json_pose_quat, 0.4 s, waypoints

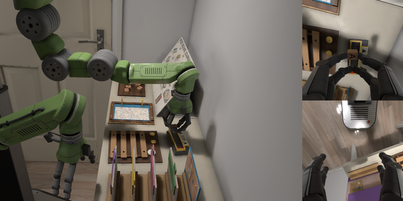R 377 -95 101, 0 0 -100, 0 100 0, 126, tips 18 -74 147, 18 74 147, -18 74 147, -18 -74 147. L 608 285 79, -2 0 -100, 85 53 -1, 21, tips 18 18 146, 18 -19 146, -18 -7 142, -18 7 142. Base. Camera 715 -569 743, -21 82 -54, 95 30 8
{"right": {"position": [0.377, -0.095, 0.101], "rotation": [0.001, 0.000, -1.000, 0.001], "gripper": 0.126, "thumb": [0.018, -0.074, 0.147], "index": [0.018, 0.074, 0.147], "middle": [-0.018, 0.074, 0.147], "ring": [-0.018, -0.074, 0.147]}, "left": {"position": [0.608, 0.285, 0.079], "rotation": [0.007, -0.486, -0.874, 0.004], "gripper": 0.021, "thumb": [0.018, 0.018, 0.146], "index": [0.018, -0.019, 0.146], "middle": [-0.018, -0.007, 0.142], "ring": [-0.018, 0.007, 0.142]}, "base": [0.000, 0.000, 0.000]}

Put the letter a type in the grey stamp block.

{"right": {"position": [0.376, -0.095, 0.101]}, "left": {"position": [0.614, 0.282, 0.068], "rotation": [-0.001, -0.503, -0.864, 0.001], "gripper": 0.006, "thumb": [0.018, 0.006, 0.142], "index": [0.018, -0.002, 0.140], "middle": [-0.018, -0.003, 0.140], "ring": [-0.018, 0.004, 0.140]}}
